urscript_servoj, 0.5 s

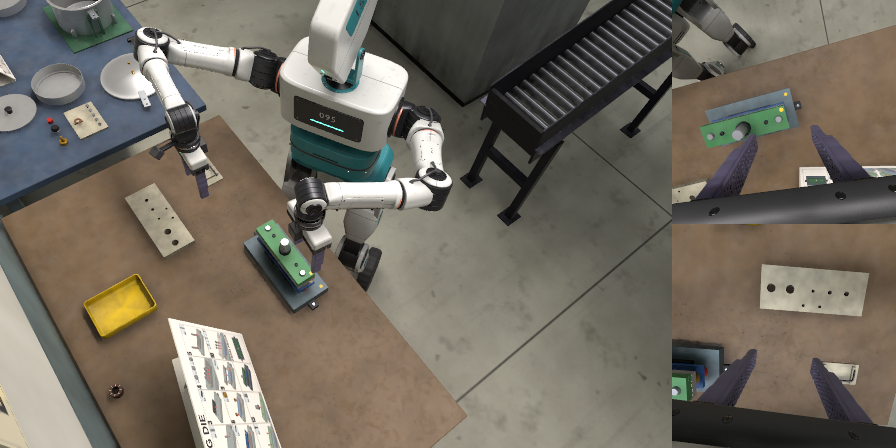R joints 124 60 -108 113 -71 94 85, 401 -280 181, 1 0 -100, -56 -83 -1, 80. L joints 112 20 -89 72 -72 104 -163, 512 106 253, 0 -1 -100, 60 80 -1, 80. Torso joints 356. Base. Camera 1100 339 1453, -50 -14 -86, -39 92 7
servoj([2.1635, 1.0477, -1.8891, 1.9688, -1.2331, 1.6416, 1.4828]) # right
rq_move(95) # right
servoj([1.9545, 0.3528, -1.5558, 1.2506, -1.2633, 1.8163, -2.8456]) # left
rq_move(96) # left
set_torso([0.356])
set_base([0.000, 0.000, 0.0000])

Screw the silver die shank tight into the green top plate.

servoj([1.9433, 0.4148, -1.5868, 1.1346, -1.3185, 1.8355, -2.8714]) # left
set_base([0.000, 0.000, 0.0005])
